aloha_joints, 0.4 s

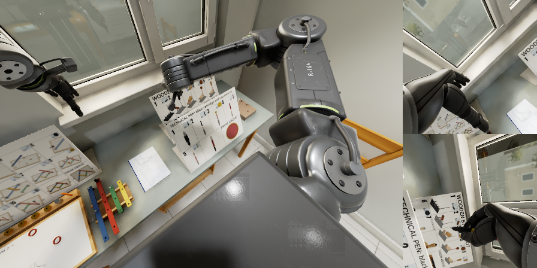R joints 108 53 -109 125 46 -81 47, 522 -229 366, 20 -53 -82, 94 35 0, 7, tips 15 30 104, 18 51 105, 4 48 105, -8 28 88, -14 28 74. L joints 123 29 -113 101 81 -67 75, 563 75 442, 0 0 -100, -100 0 0, 81, tips 13 10 103, 18 -89 104, 3 -90 105, -11 -90 102, -24 -88 86. Torso joints 793. Base. Head -36 55. Camera 112 -43 712, 46 -34 -82, -59 -81 0
[2.145, 0.510, -1.965, 1.765, 1.415, -1.165, 1.300, 1.00, 0.013, 0.010, 0.103, 0.018, -0.089, 0.104, 0.003, -0.090, 0.105, -0.011, -0.090, 0.102, -0.024, -0.088, 0.086, 1.885, 0.923, -1.908, 2.183, 0.806, -1.409, 0.817, 0.09, 0.015, 0.030, 0.104, 0.018, 0.051, 0.105, 0.004, 0.048, 0.105, -0.008, 0.028, 0.088, -0.014, 0.028, 0.074, 0.793, 0.000, 0.000, 0.000, -0.630, 0.965]

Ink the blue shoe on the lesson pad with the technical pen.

[2.144, 0.507, -1.965, 1.762, 1.415, -1.165, 1.300, 1.00, 0.013, 0.010, 0.103, 0.018, -0.089, 0.104, 0.003, -0.090, 0.105, -0.011, -0.090, 0.102, -0.024, -0.088, 0.086, 1.884, 0.924, -1.909, 2.181, 0.805, -1.406, 0.815, 0.00, 0.013, 0.039, 0.101, 0.017, 0.044, 0.103, 0.004, 0.045, 0.103, -0.008, 0.026, 0.086, -0.013, 0.028, 0.073, 0.793, -0.031, 0.114, 0.029, -0.630, 0.965]
